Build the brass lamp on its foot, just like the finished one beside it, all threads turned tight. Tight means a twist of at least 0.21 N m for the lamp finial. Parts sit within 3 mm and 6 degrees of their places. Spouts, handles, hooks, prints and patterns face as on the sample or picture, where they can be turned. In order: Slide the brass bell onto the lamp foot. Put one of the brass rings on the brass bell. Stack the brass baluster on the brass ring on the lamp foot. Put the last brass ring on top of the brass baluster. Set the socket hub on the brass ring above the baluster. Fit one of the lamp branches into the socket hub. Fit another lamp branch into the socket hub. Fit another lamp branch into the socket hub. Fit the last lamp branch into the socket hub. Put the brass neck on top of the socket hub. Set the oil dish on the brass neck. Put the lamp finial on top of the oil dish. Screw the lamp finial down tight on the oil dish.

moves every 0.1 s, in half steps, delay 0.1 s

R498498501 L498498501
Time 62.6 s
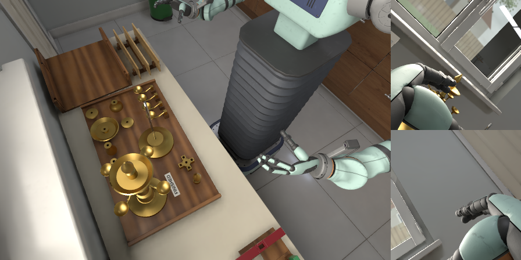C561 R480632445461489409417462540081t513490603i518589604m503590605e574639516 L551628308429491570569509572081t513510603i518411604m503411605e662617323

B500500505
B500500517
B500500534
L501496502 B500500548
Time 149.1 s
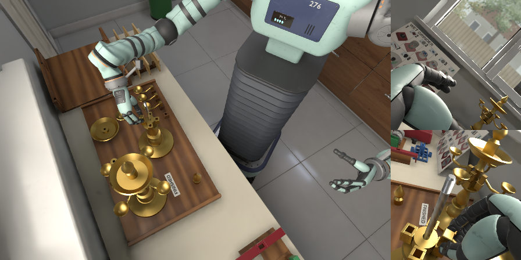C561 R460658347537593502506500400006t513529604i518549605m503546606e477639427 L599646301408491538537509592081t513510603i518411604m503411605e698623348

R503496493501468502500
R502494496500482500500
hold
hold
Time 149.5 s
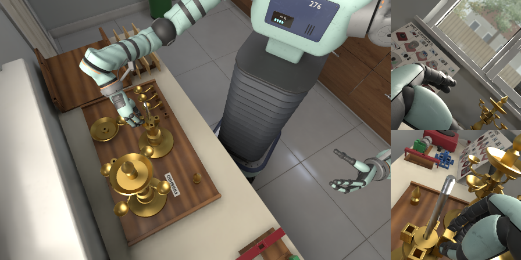C561 R460658345536593508522500402006t513529604i518549605m503546606e477635422 L599646301408491538537509592081t513510603i518411604m503411605e698623348

hold
R501498502t501507498i499494498m500498499
Rt500499500i500499500m500499500
Ri500501500m500501500
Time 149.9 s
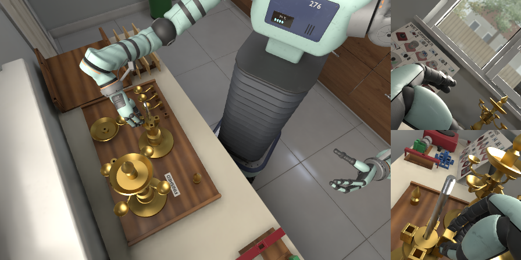C561 R460658345536593508521500402007t513528604i518550605m503546606e477635422 L599646301408491538537509592081t513510603i518411604m503411605e698623348

Rt500499500i500502500m500502500
Rt500499500i500502500m500503500
Rt500498500i500503500m500503500
hold
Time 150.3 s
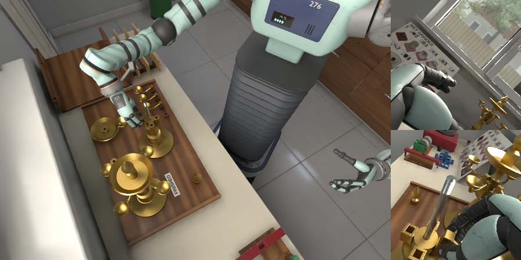C561 R460658345536593508521500402011t513527604i518552605m503549606e477635422 L599646301408491538537509592081t513510603i518411604m503411605e698623348

Ri501500500m500502500
Rt501500500i500499500m500501500
Ri500499500m500502500
Rm500503499
Rt499500500i500501500
Rt499500500
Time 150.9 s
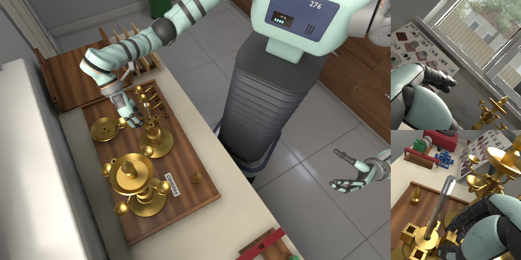C561 R460658345536593508521500402014t513526604i518552605m503552605e477635422 L599646301408491538537509592081t513510603i518411604m503411605e698623348

hold
hold
R497478502t500494500i500506500m501506500
R493458504t500491500i500509500m501509500
R491454517
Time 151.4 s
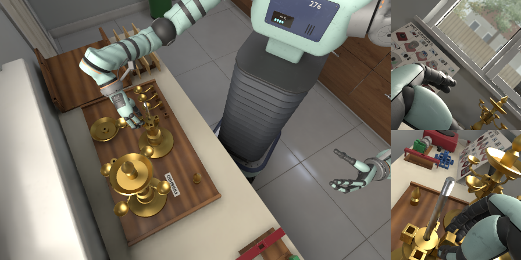C561 R460656345536593508521500402017t512525604i518554605m503555605e476634422 L599646301408491538537509592081t513510603i518411604m503411605e698623348

R491462536500498500500
R492482565500496500500
R496502591499494498500
R501524599501494497500e501532579
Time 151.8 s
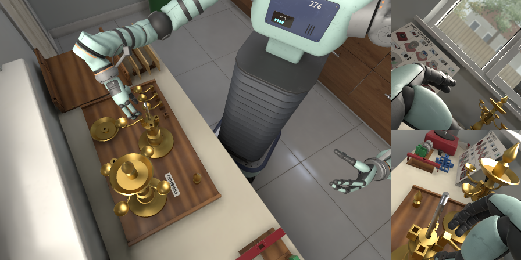C561 R458650355535593509523500403033t512517604i518562605m504562605e472634434 L599646301408491538537509592081t513510603i518411604m503411605e698623348

R505546595502492496500
R513562583502488496500
R515574572502486496500
R519582563502484496500
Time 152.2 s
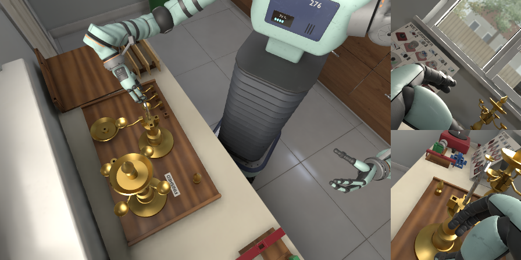C561 R459659373536593511528500404033t512517604i518562605m504562605e474640446 L599646301408491538537509592081t513510603i518411604m503411605e698623348

R520586553502482496500e532540525
R521590543502480496500e534540510
R522590533502482496500e531534500
R518574522502488499500e526526496
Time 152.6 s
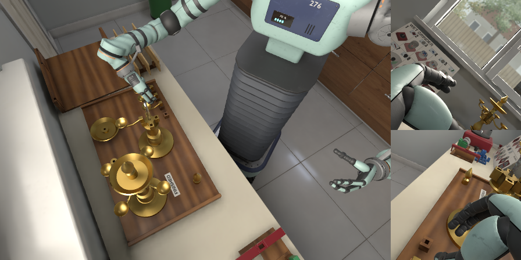C561 R464678385537591517541500409033t512517604i518562605m504562605e481649453 L599646301408491538537509592081t513510603i518411604m503411605e698623348

R512552512502494499500e519518493
R508526505
hold
hold
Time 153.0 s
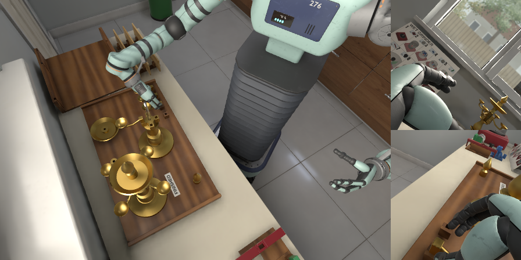C561 R466691388538590520546501411033t512517604i518562605m504562605e485653452 L599646301408491538537509592081t513510603i518411604m503411605e698623348

hold
hold
R502508503t500503500i500498500m500497500
R505518504498498501500t500505500i500495500m500495500
R505518504
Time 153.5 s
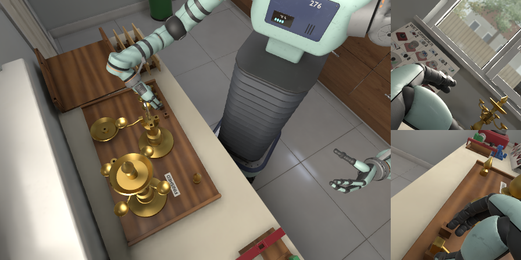C561 R467692388537590520546501411032t512517604i518562605m504562605e486654452 L599646301408491538537509592081t513510603i518411604m503411605e698623348

R504516502t500504500i500495500m500495500
R504514502t500503500i500495500m500495500
R504510502t500503500i500495500m500495500
R502504503t500503500i500495500m500495500
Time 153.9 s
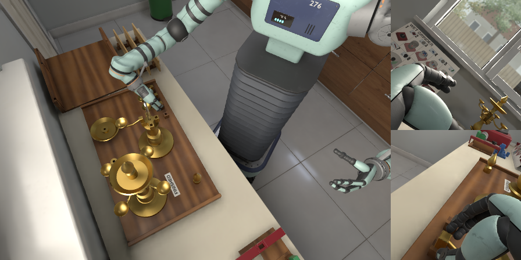C561 R468696388537591520547500412021t513522604i518556605m504556605e488655451 L599646301408491538537509592081t513510603i518411604m503411605e698623348

Rt500503500i500495500m500495500
Rt500504500i500495500m500495500
Rt500504500i500495500m500495500
Rt500504500i499500500m500495500
